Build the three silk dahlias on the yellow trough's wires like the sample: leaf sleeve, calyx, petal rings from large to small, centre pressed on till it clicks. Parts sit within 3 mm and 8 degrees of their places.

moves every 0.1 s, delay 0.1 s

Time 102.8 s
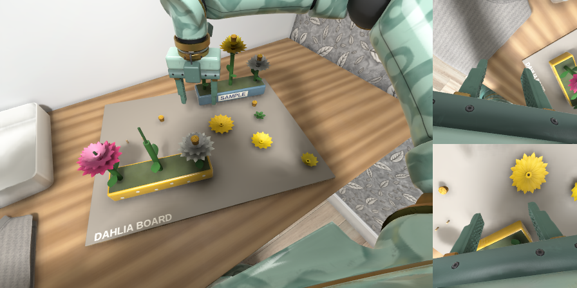C553 R479582342500600500600500495068e550520327 L399551247500600502550498587052e366523188 E476554

R456525514501496501500 L490500488
R457524514501497501497
R457524514501497501500
R459524514501497501497
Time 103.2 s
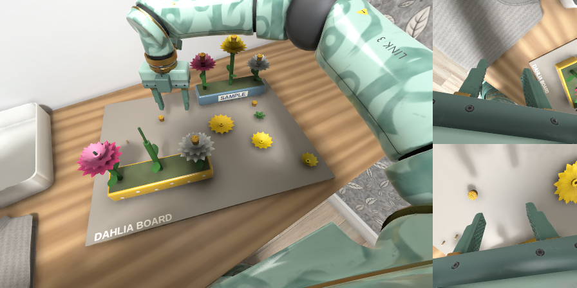C553 R460593348500600500600500500062e529528324 L396551244501600501548499588052e367525185 E476554

R468522511
R479518508501499500497
R490510505
R497503502501499501497 L501500499
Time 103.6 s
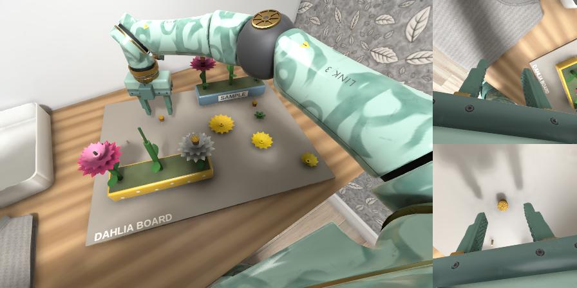C553 R450601351500600500600500502053e514535318 L396551244500600500548499588052e367525185 E476554

hold
R501499501500500500497
hold
R500500499500500500497
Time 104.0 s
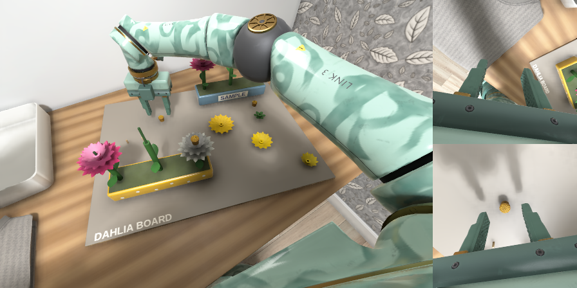C553 R450601352500600500600500502050e514535318 L396551244500600500548499588052e367525185 E476554

hold
R501499500500500500497
hold
R500499500501500500497
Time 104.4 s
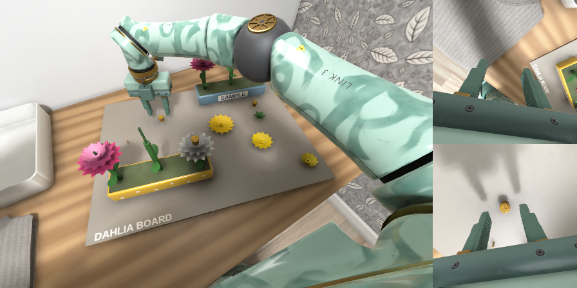C553 R450601352499600500600501502044e515535318 L396551244501600500548499588052e367525185 E476554

hold
R501499500500500500497
hold
R500499499500500500497
